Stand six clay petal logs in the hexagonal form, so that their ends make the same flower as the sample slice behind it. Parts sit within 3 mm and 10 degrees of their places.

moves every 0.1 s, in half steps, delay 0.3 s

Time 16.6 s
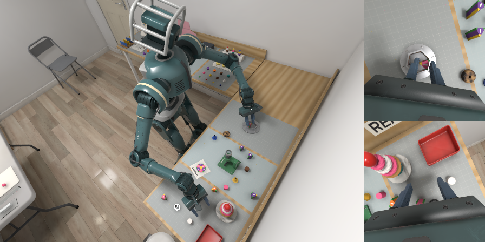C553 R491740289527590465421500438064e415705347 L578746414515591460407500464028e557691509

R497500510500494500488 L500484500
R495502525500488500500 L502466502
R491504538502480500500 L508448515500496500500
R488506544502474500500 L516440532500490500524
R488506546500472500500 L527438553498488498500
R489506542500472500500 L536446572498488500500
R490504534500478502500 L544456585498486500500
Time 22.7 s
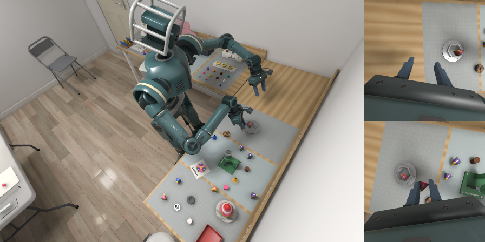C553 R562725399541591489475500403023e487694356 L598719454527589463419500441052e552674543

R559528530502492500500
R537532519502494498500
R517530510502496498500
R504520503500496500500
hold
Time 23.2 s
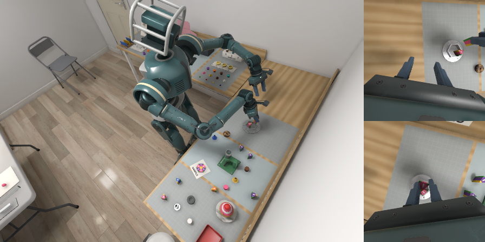C553 R582729410541591492481500402023e500689372 L598719454527589463419500441052e552674543

hold
hold
R498502500
R496506501
R494510503
R494510503
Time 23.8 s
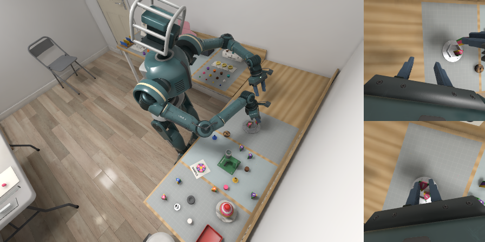C553 R586734412542590493484500401023e501690374 L598719454527589463419500441052e552674543

R494508503
R494508503
R494510501
R494510501
R496510501
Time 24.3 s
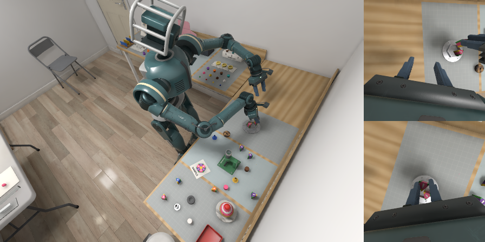C553 R585736413542590493484500401023e500691374 L598719454527589463419500441052e552674543

R498510500
R500512500
R500512500
R500510502e501496496
R500510502e503490494
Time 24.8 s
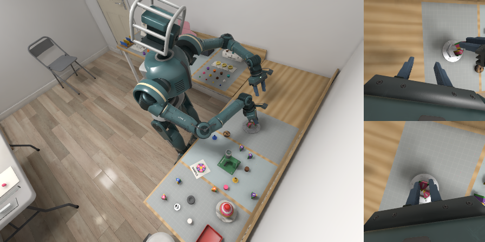C553 R583738413542590493484500401023e499693374 L598719454527589463419500441052e552674543

R500510498e501494494
R498510500
R498510500
R500510502
R500512500
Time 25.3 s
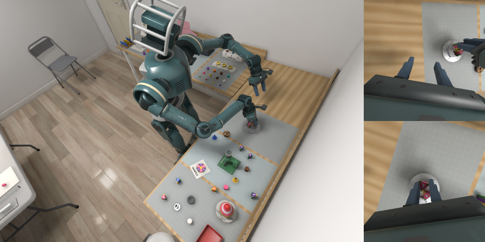C553 R583742413542590493484500401023e499692373 L598719454527589463419500441052e552674543

R500512500
R500512500
R500510500
R500510500
R500510500
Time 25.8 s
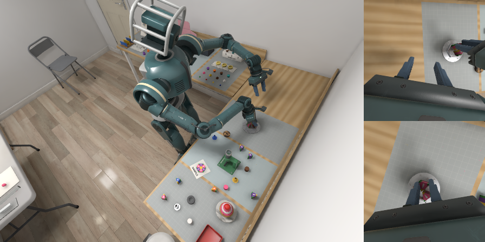C553 R583745414542590493484500401023e499693374 L598719454527589463419500441052e552674543

R500508500500500500510
R500504500500500500505
hold
hold
hold
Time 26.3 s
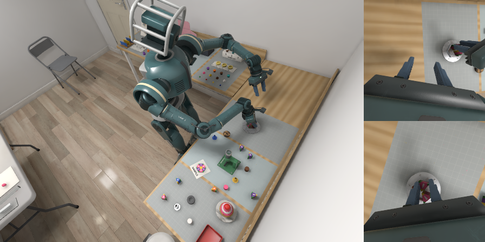C553 R583747414542590493484500401027e499694375 L598719454527589463419500441052e552674543

hold
Re497508504
Re490520513
R500500502e485530522
R500500502e485532526
Re485528526
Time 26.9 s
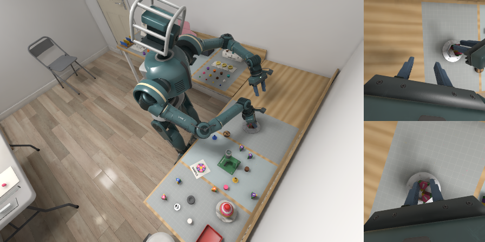C553 R583747414542590493484500401028e498695375 L598719454527589463419500441052e552674543

hold
hold
hold
R500482500500502500500e505490489
R496464497500504500500e511478476 L500500498
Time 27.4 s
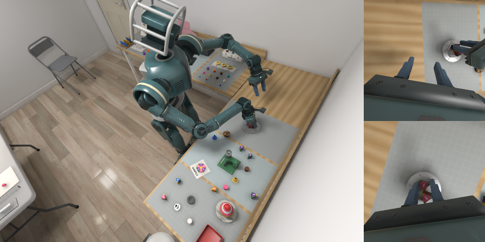C553 R583747414542590493484500401028e495701381 L598719454527589463419500441052e552674543

R484446488500512500500e511468462 L496500484
R470438476502524500524e507464451 L490504467
R448444461502530500500e495464432 L481508446
R426460445500534500500e479468418 L474510429
R415480435500534502500e463482422 L470510413
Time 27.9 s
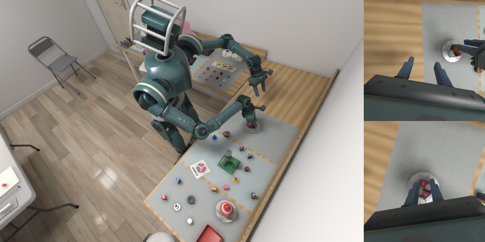C553 R582740413542590491480500402028e497697376 L598719453527589463419500441052e552674542

R410494431500534502500e456486425 L467510402
R410500431500534500500e452482428 L466512398
R410500431500536500500e450478430 L464512398
R410502431502536502500e449472434 L464512400
R410502431502534502500e442480441 L466512400500500498500
